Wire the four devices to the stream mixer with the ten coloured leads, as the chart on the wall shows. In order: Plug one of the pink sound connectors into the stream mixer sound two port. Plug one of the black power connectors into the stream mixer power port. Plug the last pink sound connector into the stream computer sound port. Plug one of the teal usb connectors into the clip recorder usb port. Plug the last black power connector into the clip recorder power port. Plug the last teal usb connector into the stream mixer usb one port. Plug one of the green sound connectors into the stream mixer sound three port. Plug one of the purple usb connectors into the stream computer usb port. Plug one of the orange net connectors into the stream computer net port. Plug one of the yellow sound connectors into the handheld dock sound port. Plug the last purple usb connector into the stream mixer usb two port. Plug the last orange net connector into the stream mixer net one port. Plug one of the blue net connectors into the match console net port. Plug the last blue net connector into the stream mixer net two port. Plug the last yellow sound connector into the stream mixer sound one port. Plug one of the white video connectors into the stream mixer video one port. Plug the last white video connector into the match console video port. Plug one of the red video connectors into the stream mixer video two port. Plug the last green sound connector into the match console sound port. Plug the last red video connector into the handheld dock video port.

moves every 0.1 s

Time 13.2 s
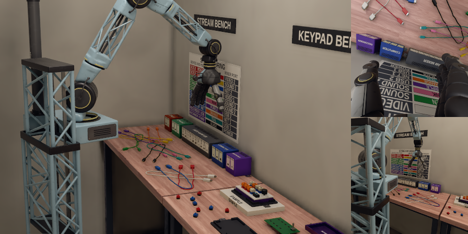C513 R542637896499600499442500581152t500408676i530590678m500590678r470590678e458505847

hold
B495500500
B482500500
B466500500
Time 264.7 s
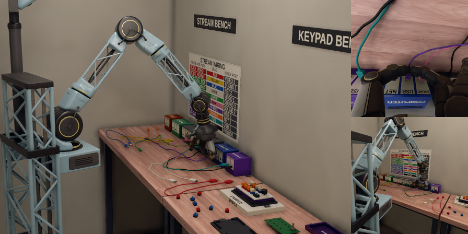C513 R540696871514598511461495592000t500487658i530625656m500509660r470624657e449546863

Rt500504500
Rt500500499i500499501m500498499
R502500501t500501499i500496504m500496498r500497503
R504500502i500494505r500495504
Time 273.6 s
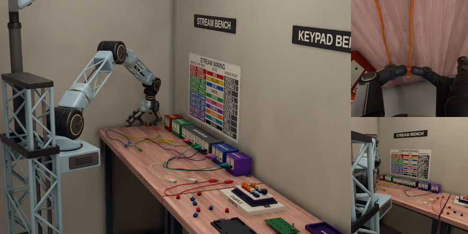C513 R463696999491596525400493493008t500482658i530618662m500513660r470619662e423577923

R493458492500503500500t500505497i500496503m500492496r500496503e488474485
R485456484500506501500t500506497i500496503r500496503e480464480
R473466472500510501500i500499501m500490495r500496503
R465480463500514500500t500507496i500498502r500497503
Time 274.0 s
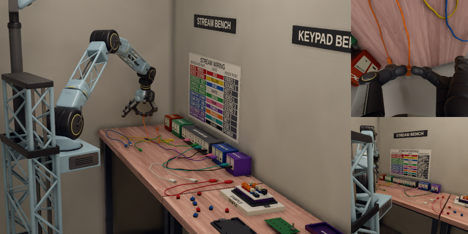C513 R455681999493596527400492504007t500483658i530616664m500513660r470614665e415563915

R460490458499516500500i500498501m500489494r500497502
R458491458499516500500t500508496i500501499m500488494r500497502
R459493458499516500500e460467472
R459494458499516500500t500509495i500505496m500487493r500498501e459470471
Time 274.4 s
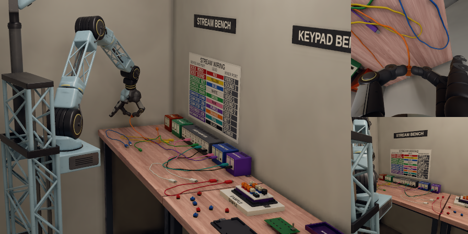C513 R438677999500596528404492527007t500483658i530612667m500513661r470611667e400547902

R459493458499516501500t500510495i500504497m500485492r500498502e461473470
R460493458499515501500e463476470
R463493462499514500500t500511494i500503498m500484491r500497502
R467494468499512500500i500502499m500483490r500498501
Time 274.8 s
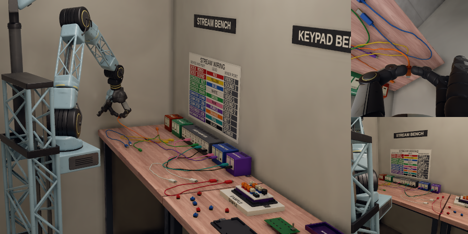C513 R422674991506596528412492547007t500483659i530614666m500513661r470608669e385536890

R476496477499509500500
R485498484499506500500t500512493i500499500m500482489r500498501
R492499492t500512492m500481488r500497502
hold
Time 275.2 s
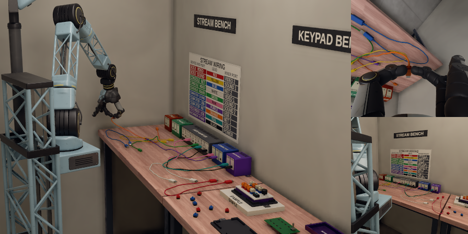C513 R417673986508596527416492553007t500483659i530609669m500513661r470606671e379533884

Rt500513491i500503498m500480487r500497502
R501500500499500501500
R500500500i500503498r500497502
Rt500510494i500498501m500484491r500495503
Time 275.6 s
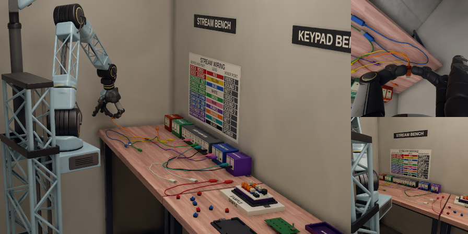C513 R417674986507596526416492553007t500483659i530612668m500513661r470603673e379533884

R500500499500500499500t500509494m500486492
R501500497500501498500i500497502
R504500492500501497500i500496503r500498501
R510502478500502497500
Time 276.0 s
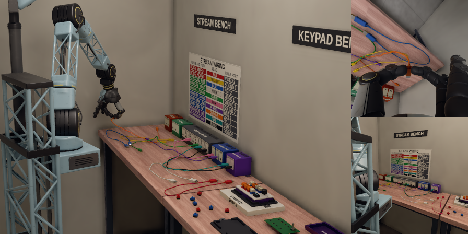C513 R418674983511596526416495554007t500483659i530607671m500513661r470600675e378532883

R517503464500503497500i500498501
R522503454500503499500i500501499r500499500
R524504450500503500500t500510494m500485491e509488473
R526505448500504500500t500511493i500499500m500483490r500498500e509489473
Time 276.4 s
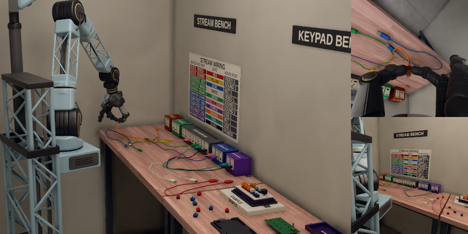C513 R427676964513596526419495558007t500483659i530607671m500513661r470598675e380528874

R526505448t500512493i500497502m500482489r500497501e509490473
R526504448499503499500t500513492i500496502m500481488r500497501e511490474
R526504448499504500500i500496502m500479487e511491474
R525504448500504500500t500512493m500482489r500498501e511492474
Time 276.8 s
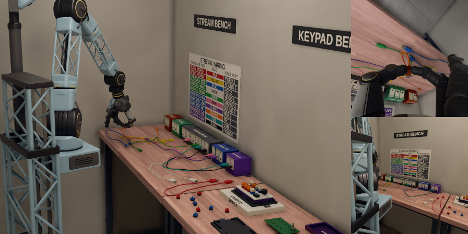C513 R437677943514596525421495562007t500483659i530602673m500513661r470595676e385524862

R525505448499503500500t500511493i500496502m500483490r500498501
R526505448499503500500t500509494i500496502m500486492
R526505449499503500500t500511493m500483490
R526505448499504499500t500512493m500482489
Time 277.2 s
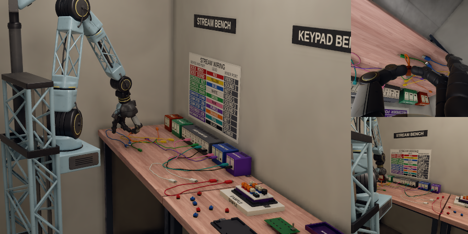C513 R447679921515596525424495565007t500483659i530598675m500513661r470594677e389521851

R526505448499504499500t500514491i500498500m500479487r500501500
R526505448499503500500t500515490m500477485
R527505448499503500500t500517489i500498501m500475483
R526505448499503500500t500515490i500498501m500477485r500499500
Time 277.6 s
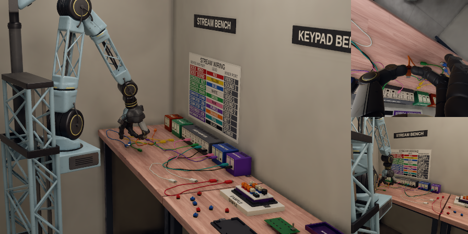C513 R457681900516596524427495568007t500483659i530596676m500513661r470595677e392520843

R526505449499504500500t500517489m500475483
R522504460t500518488m500472481
R512503480r500501500
R503501495t500518487
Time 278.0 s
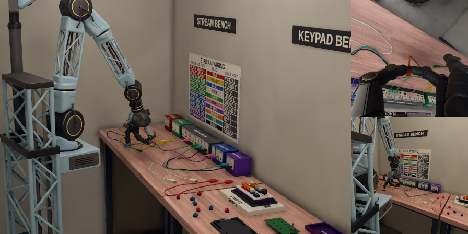C513 R464682887516596524429495570007t500483659i530594677m500513661r470594676e395520839

Rt500516490i500499500m500477485r500499500
Rt500512492i500495502m500482489r500496502
Rt500509494i500496501m500486492
R501500500i500499500r500499500
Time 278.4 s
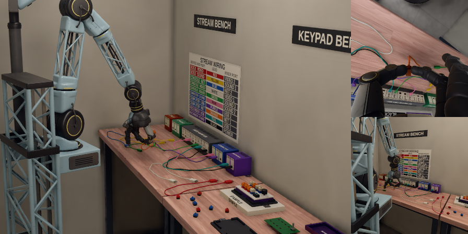C513 R464682887517596523429496570007t500483659i530590678m500513661r470592678e395520839

R507501494i500502499r500501499
R515502487
R525503478
R533503470500501500500i500502499r500502499e516504507
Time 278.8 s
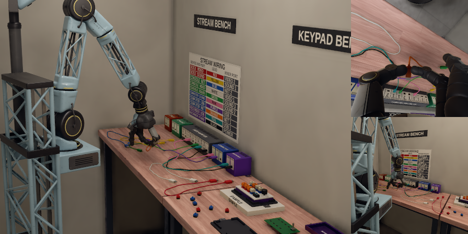C513 R471683880517596523429495570007t500483659i530592677m500513661r470593677e398520840

R538504463500502500500
R538505460499504499500t500510493m500485491
R535505459499506499500t500512492i500501500m500483489
R531504460499508499500t500510493i500500501m500485491
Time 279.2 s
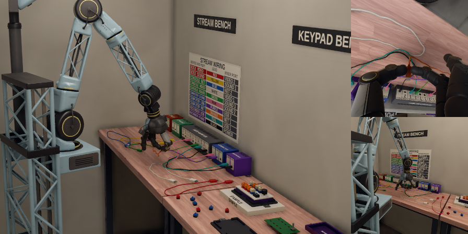C513 R486685864518596522433496574007t500483659i530594676m500513661r470594676e407522842

R527503460500510500500m500486492r500499500
R525503459500511500500t500510494i500499500
R523504460499512500500r500501500e517505502
R521503464499511499500r500501500e516505503
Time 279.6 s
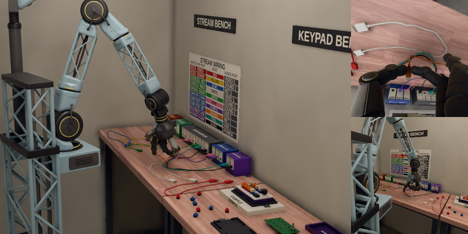C513 R496686847521596519446495584007t500483659i530593677m500513661r470594676e415524842

R516502472499509499500t500510493i500501500m500485491e512504502
R511502480499506499500m500487492
R506501490
R502500498500501500500
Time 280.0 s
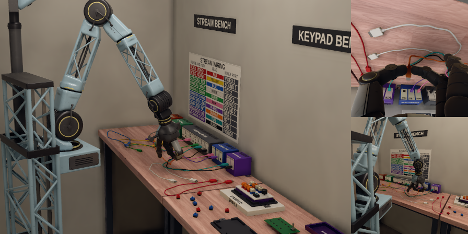C513 R500687840523596517452496588007t500483659i530594677m500513661r470594676e419526842

hold
hold
R505501495
R511501490
